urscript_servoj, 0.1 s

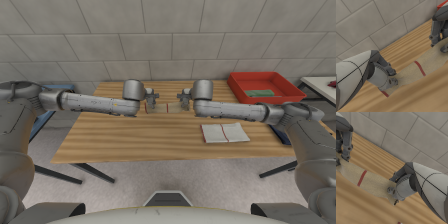R joints 56 49 -66 127 32 -82 88, 601 -87 171, 3 14 -99, 100 4 3, 0, tips 18 48 131, 26 63 136, 5 63 136, -11 56 132. L joints 69 54 -83 127 33 -73 100, 603 88 171, 3 -14 -99, -100 3 -4, 1, tips 16 -35 135, 25 -52 135, 9 -53 136, -11 -51 132. Torso joints 747. Base. Head 0 49. Camera 134 0 643, 66 0 -75, 0 -100 0
servoj([0.9787, 0.8488, -1.1564, 2.2146, 0.5524, -1.4318, 1.5375]) # right
rq_move(255) # right
set_thumb([0.018, 0.048, 0.131]) # right
set_index([0.026, 0.063, 0.136]) # right
set_middle([0.005, 0.063, 0.136]) # right
set_ring([-0.011, 0.056, 0.132]) # right
servoj([1.2041, 0.9446, -1.4414, 2.2218, 0.5729, -1.2688, 1.7449]) # left
rq_move(253) # left
set_thumb([0.016, -0.035, 0.135]) # left
set_index([0.025, -0.052, 0.135]) # left
set_middle([0.009, -0.053, 0.136]) # left
set_ring([-0.011, -0.051, 0.132]) # left
set_torso([0.747])
set_base([0.000, 0.000, 0.0000])
set_head([0.0013, 0.8481])

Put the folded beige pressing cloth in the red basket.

servoj([1.0175, 0.8299, -1.1422, 2.1037, 0.5839, -1.3710, 1.4813]) # right
set_thumb([0.020, 0.072, 0.119]) # right
set_index([0.022, 0.041, 0.127]) # right
set_middle([0.005, 0.050, 0.130]) # right
set_ring([-0.011, 0.055, 0.131]) # right
servoj([1.2346, 0.9248, -1.4325, 2.1122, 0.6078, -1.2094, 1.6953]) # left
rq_move(255) # left
set_thumb([0.021, -0.073, 0.117]) # left
set_index([0.019, -0.033, 0.125]) # left
set_middle([0.005, -0.041, 0.129]) # left
set_ring([-0.011, -0.052, 0.132]) # left
set_base([0.000, 0.000, 0.0001])
